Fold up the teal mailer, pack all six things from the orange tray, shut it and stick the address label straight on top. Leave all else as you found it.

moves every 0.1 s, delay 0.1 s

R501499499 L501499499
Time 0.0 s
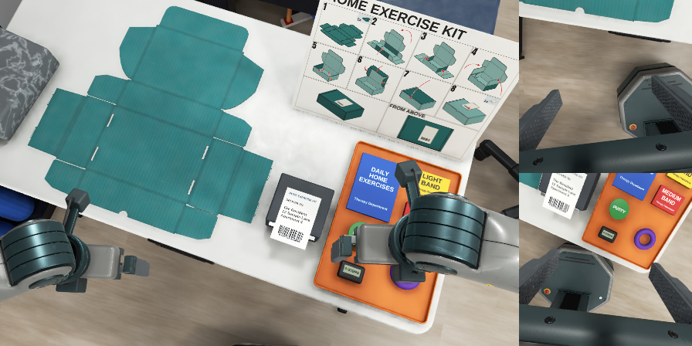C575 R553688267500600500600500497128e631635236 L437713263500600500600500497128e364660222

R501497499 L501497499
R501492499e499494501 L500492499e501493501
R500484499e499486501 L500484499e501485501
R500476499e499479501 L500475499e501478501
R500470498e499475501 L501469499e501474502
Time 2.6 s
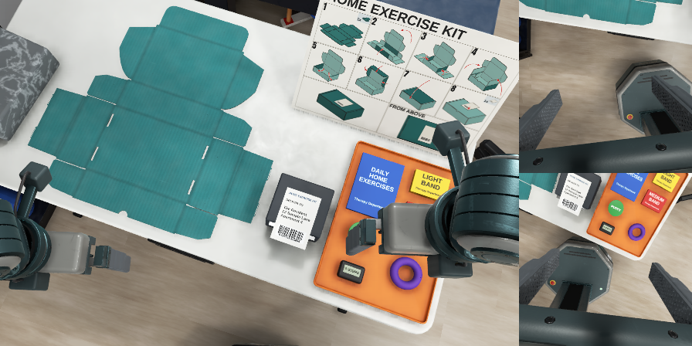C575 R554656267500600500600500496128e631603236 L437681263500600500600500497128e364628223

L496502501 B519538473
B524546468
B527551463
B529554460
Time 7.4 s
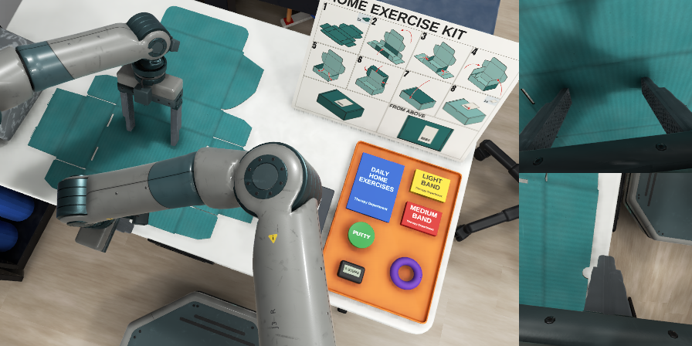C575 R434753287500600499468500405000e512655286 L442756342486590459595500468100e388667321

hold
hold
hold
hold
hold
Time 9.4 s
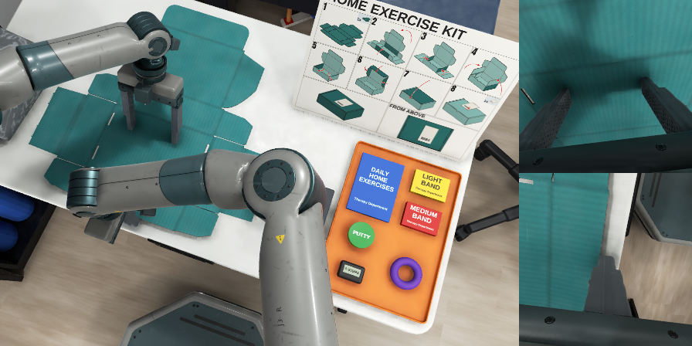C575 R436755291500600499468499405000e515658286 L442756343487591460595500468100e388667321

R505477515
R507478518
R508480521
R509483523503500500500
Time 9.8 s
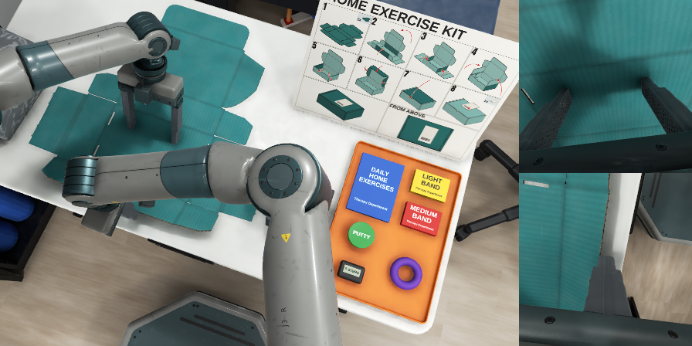C575 R436748294500600498468498405000e516654286 L442756343487591460595500468100e388667321

R509487525509500498500
R509492526515500496500
R510497527520501494500
R510502528521501493500
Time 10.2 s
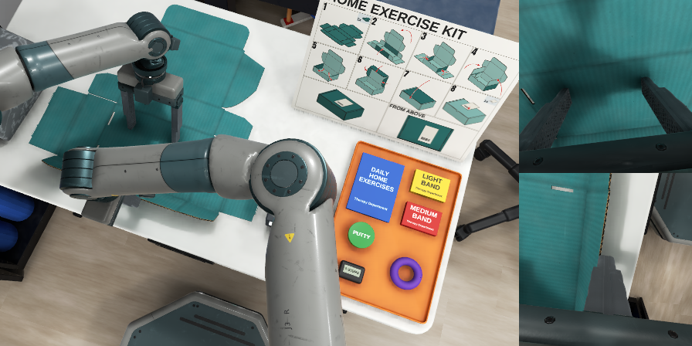C575 R439743301502600507469508405000e517649286 L442756343487591461595500468100e388667321

R510504528522500493500e487495500
R511506527521500493500e490507499 Le502506499
R511510528519500494500e496522499
R511517529515500495500e499530499
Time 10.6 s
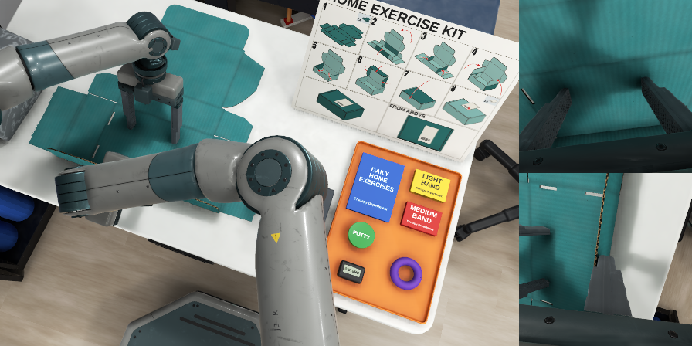C575 R441744309510595530470531410000e513646286 L442756343487591460595500468100e388667321

R511523529510500496500e504537498
R510527526e507541497
R507521518e507534497
R504513510501500500500
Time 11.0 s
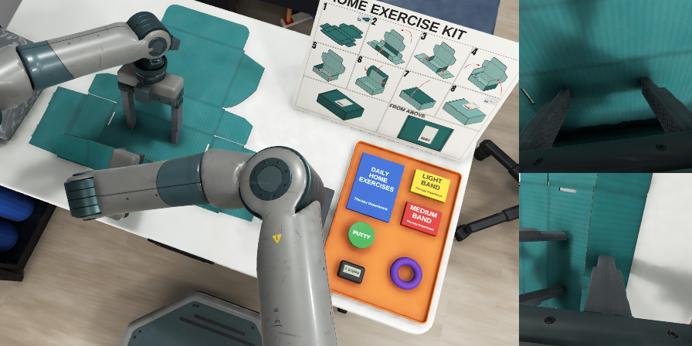C575 R444750318514591540471542414000e514656286 L442756343487591460595500468100e388667321

R503509506
hold
hold
hold
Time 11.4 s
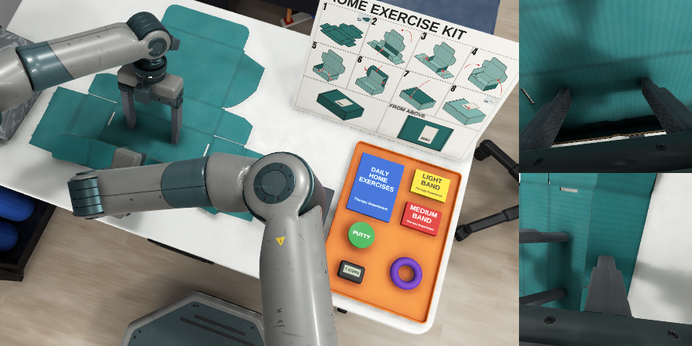C575 R445751319514590541471543414000e515660285 L442756343487591461595500468100e388667321

R499495493499500501500
R495484482498500501500
R492479469493500502500
R492480460489500504500
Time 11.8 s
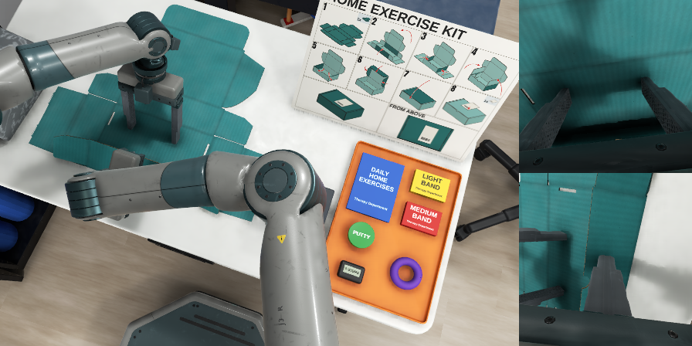C575 R444749316513591539471542414000e515660286 L442756343487591460595500468100e388667321

R497489455485500505500
R505498452484500506540
R517505450484500505540
R529508450486500505540
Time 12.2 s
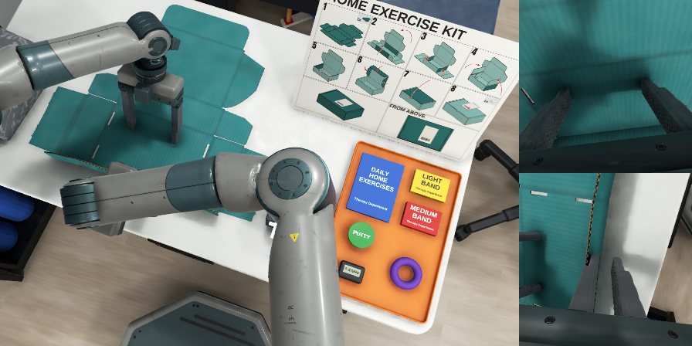C575 R444746300507597523469524408040e521659286 L442756343487591460595500468100e388667321

R538508450487500504540
R544508452487500504500
R551507460488500504500
R556505471489500503500
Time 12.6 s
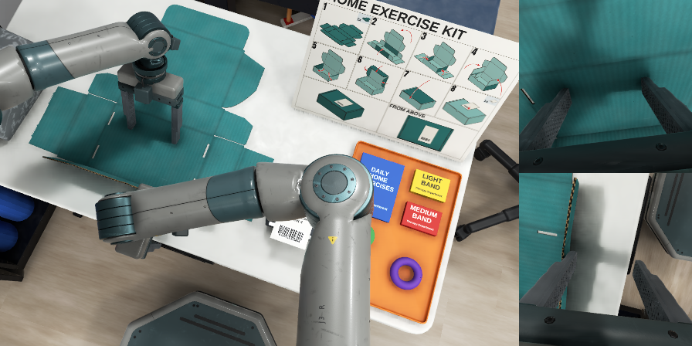C575 R458748285503599510469510406080e538663284 L442756343487591460595500468100e388667321

R557503487491500503500
R553502504493500502500
R537502526e536494489
R518504544e511495497
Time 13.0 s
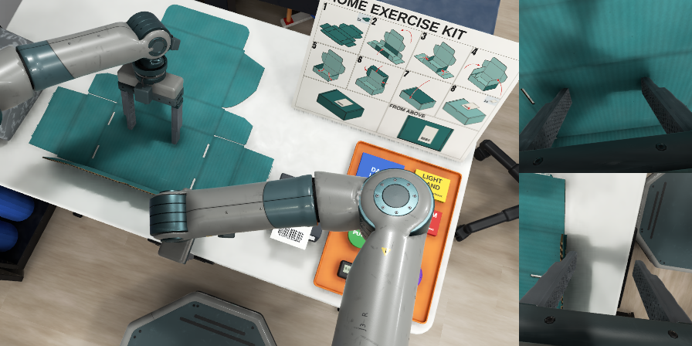C575 R473749284500600502469502405080e554664280 L442756343487591460595500468100e388667321

R494505552499501500500e484498506
R473506550
R456505540
R448503530500500500490
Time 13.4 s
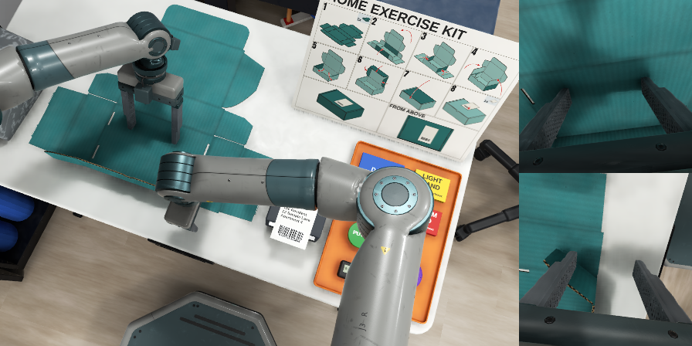C575 R469751301500600500468500405080e549663282 L442756343487591460595500468100e388667321

R453501522
R462499516501499500480
R473498510
R480498503501500501476
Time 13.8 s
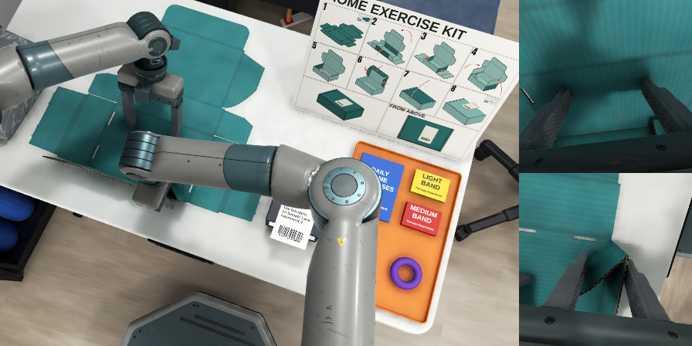C575 R456751307501600500468500405050e536664284 L442756343487591460595500468100e388667321

R487498498
R493498496
R497498496
hold
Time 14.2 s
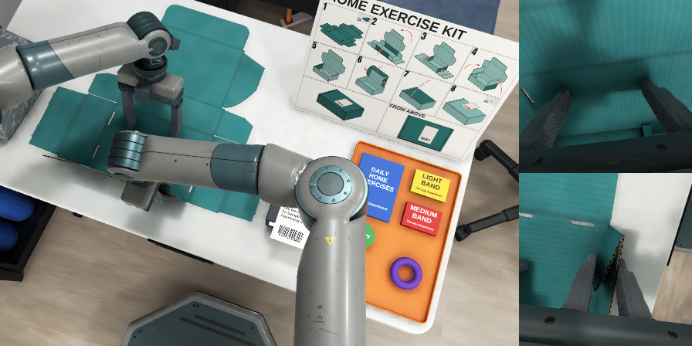C575 R452751306500600500468500405026e532664284 L442756343487591460595500468100e388667321

hold
R500499499500500500490
R500500499500500500490
R501500500500500500490
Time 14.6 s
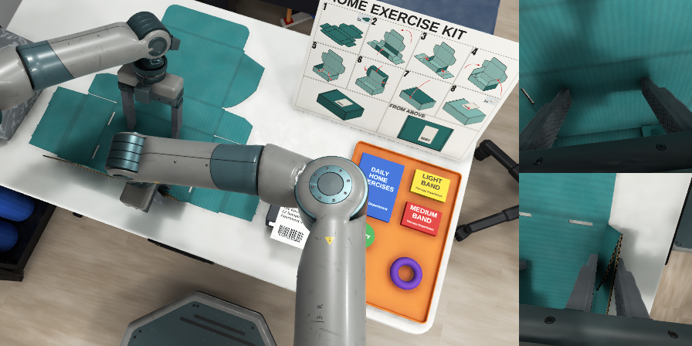C575 R452751306500600501468501405018e532664284 L442756343487591460595500468100e388667321

hold
R500500497499499500494
hold
hold
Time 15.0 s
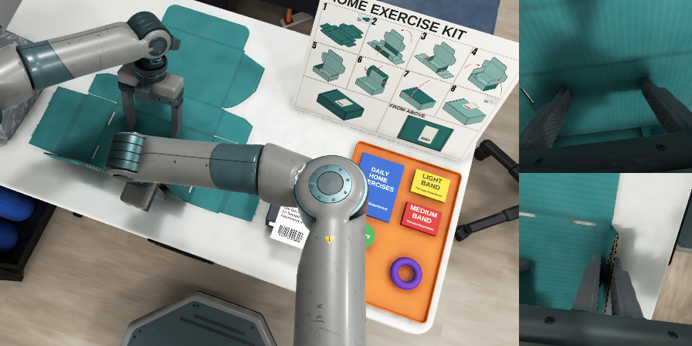C575 R452751307501600502468502405013e532664285 L442756343487591460595500468100e388667321

R500494498498499501511
R501485500
R501465501
R504450503499499500540
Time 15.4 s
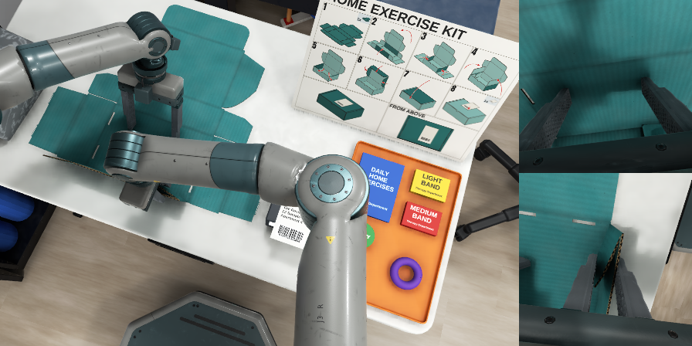C575 R452748307500600501468501405025e532663285 L442756343487591460595500468100e388667321

R509450506499494500540
R515461509499487500540 L498507496500500500480
R521477514499481500530 L496496497503500499500
R525489517500477500500 L492486499507500498500e476486497
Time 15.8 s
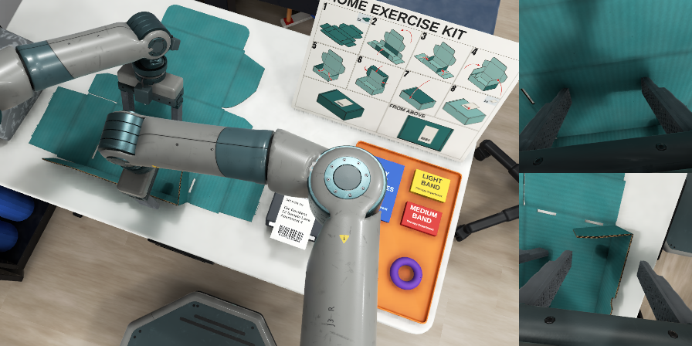C575 R455734309500600500476500403095e535654285 L442756343487591461595500468086e388667321

R528496519500476500500 L488484502514500495500e463481495
R529497518501475500500 L485485505519500493500e454480491
R529498518501475500500 L483491505522500492500
R529500518500474500500 L482496507523500492500
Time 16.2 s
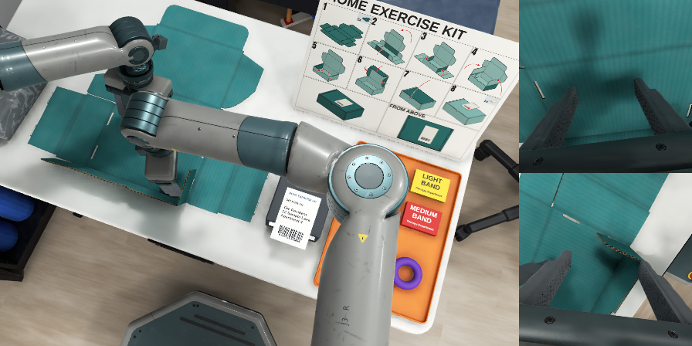C575 R464732316500600500504500400095e541652284 L438753344491597475595501468080e377662319

R529502520500474500500 L482498507523500491500
R527504520500474500500 L482499507523500491500
R526506520500475500500 L484500506524500491500
R524508520501475500500 L488502504523500492500
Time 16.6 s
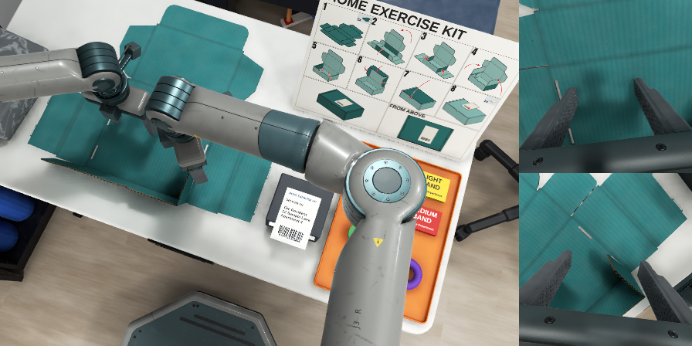C575 R473733323500600500532500405095e547652283 L432753347500600502595500468080e360659313

R523511520501475500500 L493506502519500493500
R523514521502474501500 L498511500514500494500
R522518522502474501500 L500515499
R520521522502475502500 L500517499504500498500
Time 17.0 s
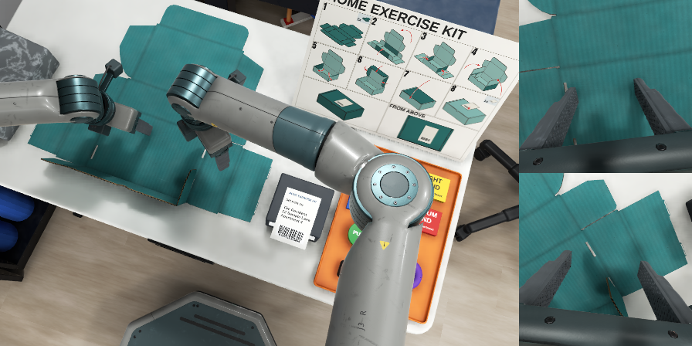C575 R480737330499600500558501419095e550654282 L429755348507597522595500468080e349661306

R517523523502475502500 L500512499e503505501
R516524523502475502500 L500509499501500500500
R515527524502474502500
R515528524502474502500
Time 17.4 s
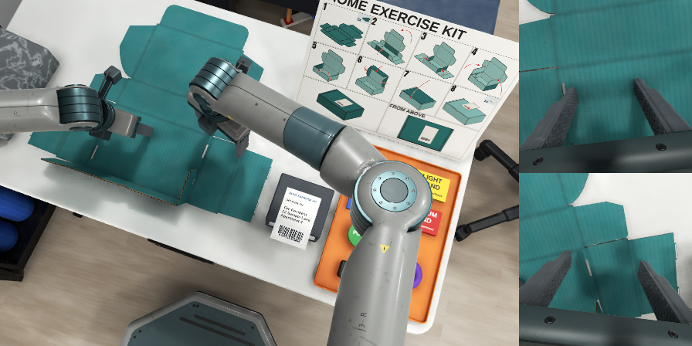C575 R485744337496600501579504438095e551659282 L429757348508596525595500468080e348662306

R515528524503474502500
R515526522503476501500
R511518516502483501500
hold
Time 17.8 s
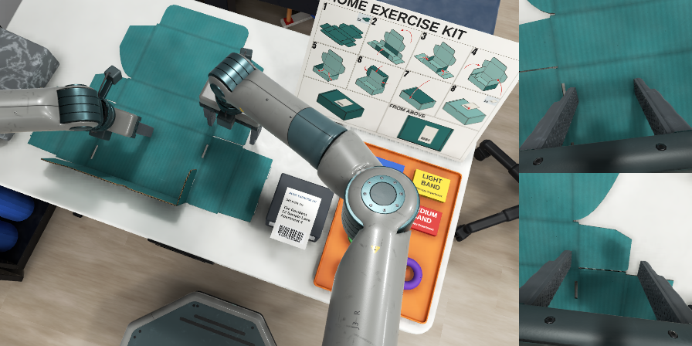C575 R490753345494600502593507463095e549665281 L429757348508596525595500468080e349662306

R503503503501496500500
hold
hold
R500499500
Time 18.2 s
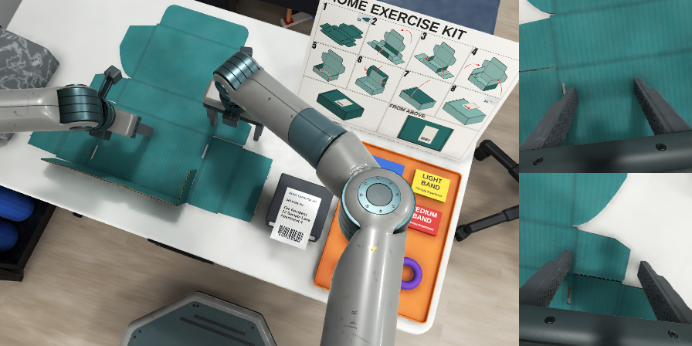C575 R491755346493600502595507468095e548667281 L429757348508596525595500468080e349662306

R498502501
R495507503
R492509504
R490507505
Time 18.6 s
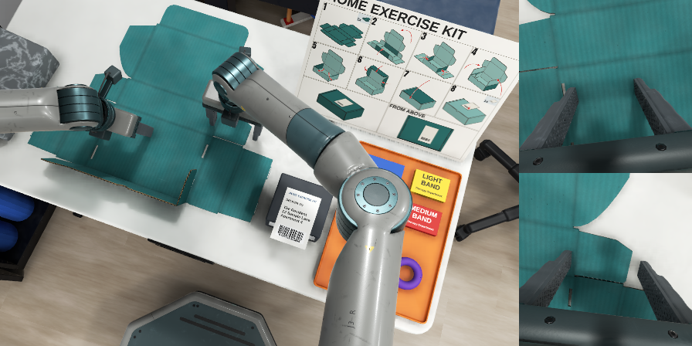C575 R490756347494600502595507468095e547667281 L429757348508596525595500468080e349662306

R489503504
R491500504
R492497502
R495493502
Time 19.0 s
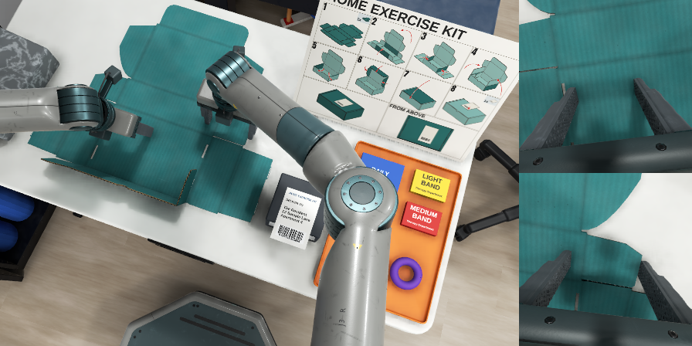C575 R487757348494600502595506468096e542669282 L429757348508596525595500468080e349662306

R494487502
R493481502
R490477502
R487474503
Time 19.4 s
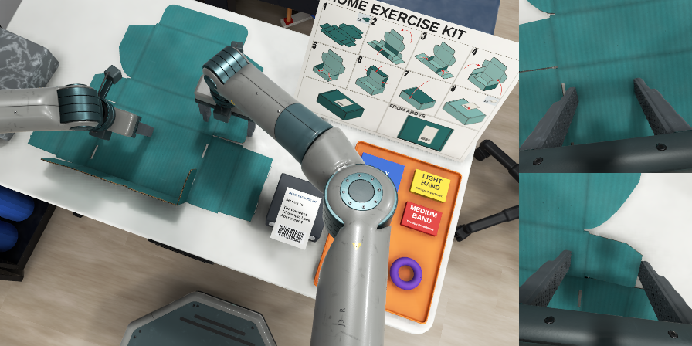C575 R487753349495600502595505468096e542667282 L429757348508596525595500469080e349662306

R482473505
R476473506
R469475509501500504500
R461478512503500508500
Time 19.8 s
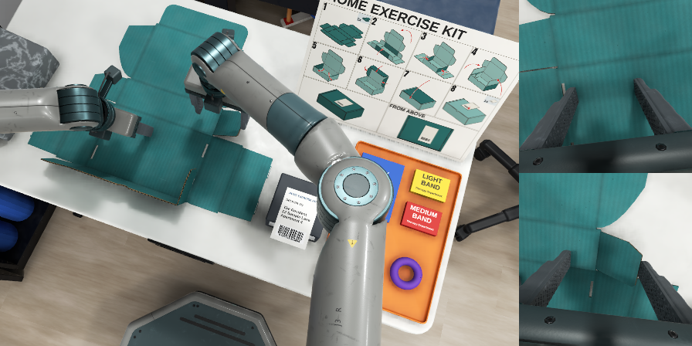C575 R482744350496600502595505468097e539662284 L429757348508596525595500469080e348662306

R455487514504500513500
R451498515506500517500
R450512515506500519500
R454527514506500518500
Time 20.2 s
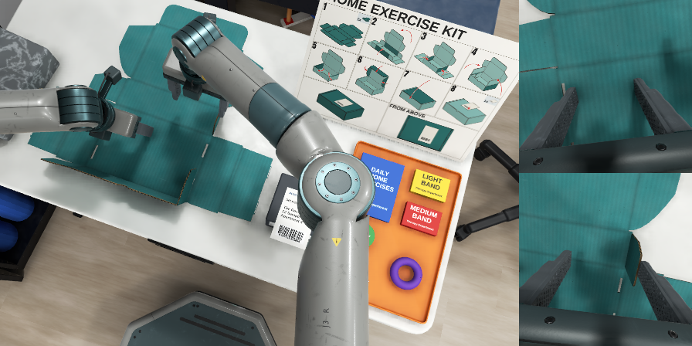C575 R469736355486599505594515468094e532659285 L429757348508596526595500469080e349662306

R461541512505500516500
R473552508504500513500
R481533507505500510500
R489518503503500506500
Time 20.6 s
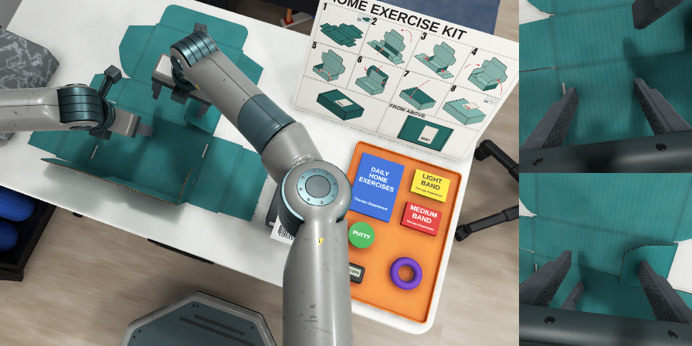C575 R457748359471595509590530469095e526669284 L429757348508597525595500469080e349662306

hold
hold
R503496498500500498500
R509485496498500493500
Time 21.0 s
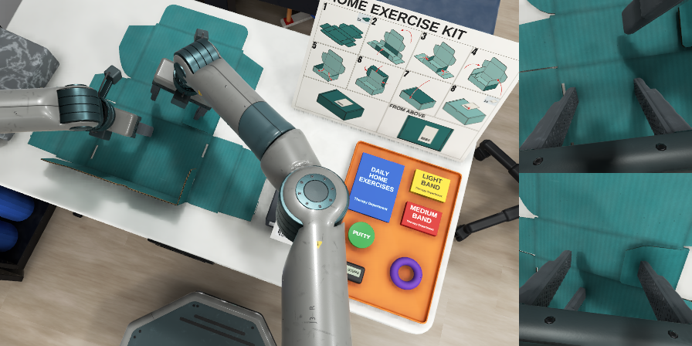C575 R456751359468594511589533470095e525672283 L429757348508596525595500469080e349662306

R519479493496500487500
R527480490494500483500
R536489487493500482500
R545498484493500483500
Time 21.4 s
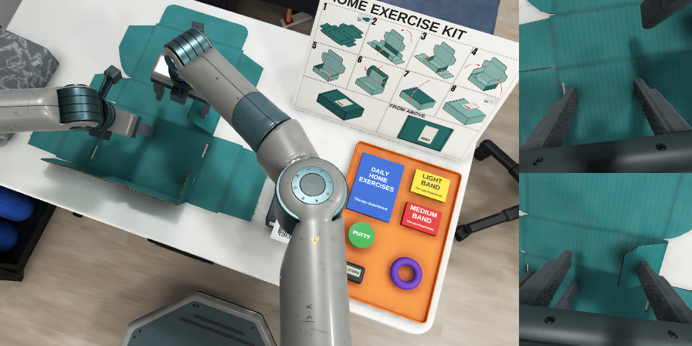C575 R461746357482598507593519469095e524667285 L429757348508596525595500469080e349662306

R548503484493500486465
R546504487491500491500
R537503491490500495460
R523501495491500498465
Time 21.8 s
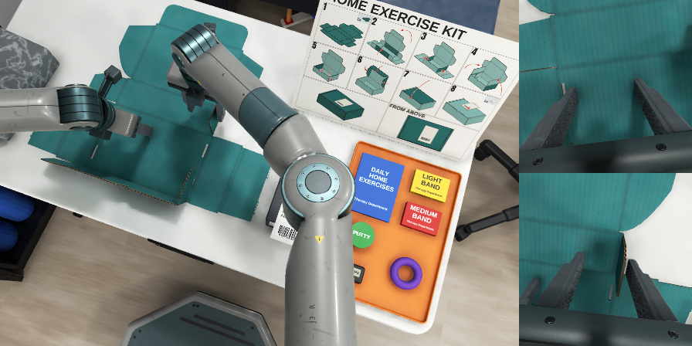C575 R478747353497600497595502468050e526663285 L429757348508596525595500469080e349662306

R511500497
hold
R502500499499500500500
hold
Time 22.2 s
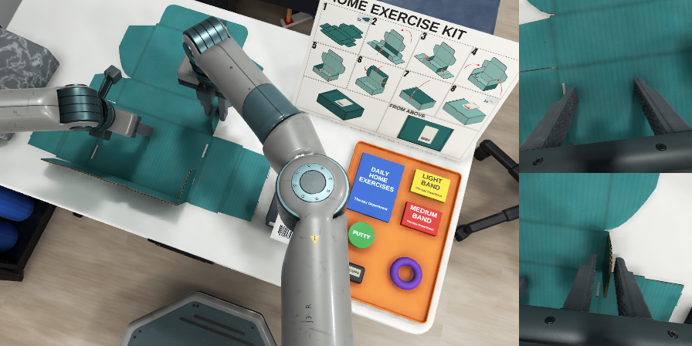C575 R480747352497600492595500468025e525664285 L429757348508596525595500469080e349662306

R501500499500500500475
hold
R501499499
hold
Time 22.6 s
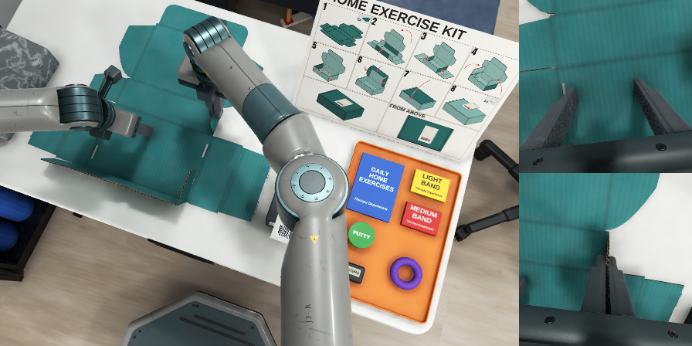C575 R480747352497600492595500468002e524664285 L429757348508596525595500469080e349662306

hold
hold
R501497497506500497500 L497495499496495496500
R500495495513500495500 L493482499493490492475
R499493492518500493500 L486473497490484489500
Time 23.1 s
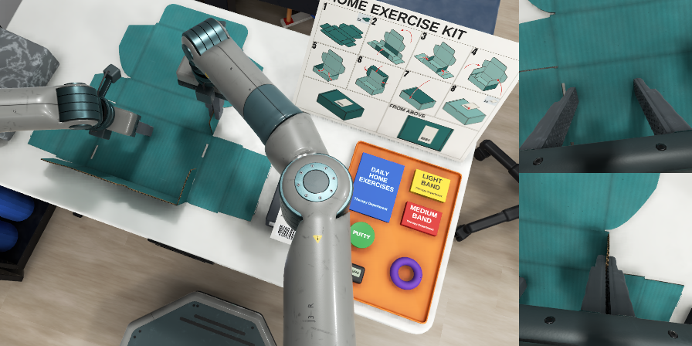C575 R480746352498600495595500468002e526663285 L429757348509597523596498471080e348662306

R498493489520500493500 L480469496490482488500
R496493487521499494500 L473474495490481489500
R495494486521498494500 L468481494489480489500
R494495486521497493500 L464485494489479490500
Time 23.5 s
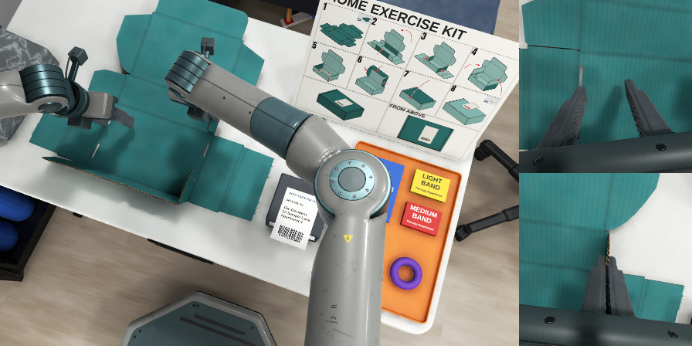C575 R479744349507598520595500468002e540657284 L421747347519597514598482495055e337658297

R493496485521496493500 L463487494488479490500
R492496485521495493500 L463487494489480490500
R493497484522494493500 L463487494489480490500
R494497484522494494500 L463487494489480490500
